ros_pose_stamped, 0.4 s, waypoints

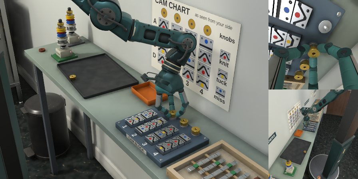R 512 48 50, 14 0 -99, 83 54 12, 20, tips 0 -17 152, 16 9 152, -16 10 152. Base. Camera 462 -976 729, -7 86 -50, 100 7 -1
pose: {position: {x: 0.5118, y: 0.0476, z: 0.0500}, orientation: {x: 0.477, y: 0.876, z: 0.036, w: 0.060}}
gripper: {position: 0.0198}
thumb: {thumb_x: 0.0000, thumb_y: -0.0171, thumb_z: 0.1517}
index: {index_x: 0.0161, index_y: 0.0093, index_z: 0.1519}
middle: {middle_x: -0.0165, middle_y: 0.0095, middle_z: 0.1517}
base: {forward: 0.0000, left: 0.0000, turn_left: 0.000}

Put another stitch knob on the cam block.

pose: {position: {x: 0.5138, y: 0.0478, z: 0.0500}, orientation: {x: 0.812, y: 0.579, z: 0.059, w: 0.035}}
gripper: {position: 0.0059}
thumb: {thumb_x: 0.0000, thumb_y: -0.0043, thumb_z: 0.1457}
index: {index_x: -0.0014, index_y: 0.0000, index_z: 0.1424}
middle: {middle_x: 0.0005, middle_y: -0.0004, middle_z: 0.1415}
base: {forward: 0.0003, left: 0.0000, turn_left: 0.000}
